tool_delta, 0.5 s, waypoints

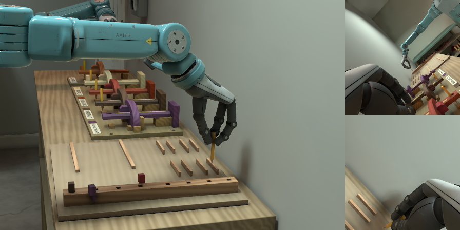R 93 319 936, 3 100 1, 93 -4 36, 0, tips 15 39 124, 24 50 125, 6 55 125. L -192 260 1633, 19 85 -49, -31 53 79, 5, tips 16 -37 125, 21 -56 125, 4 -57 125. Base. Camera 424, 1 28 96, 100 -4 0

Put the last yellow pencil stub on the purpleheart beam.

R689448493500501467500t500501499i500499500m500500500 L515344597501500500501t500500500i500500500m500500500 B500500500
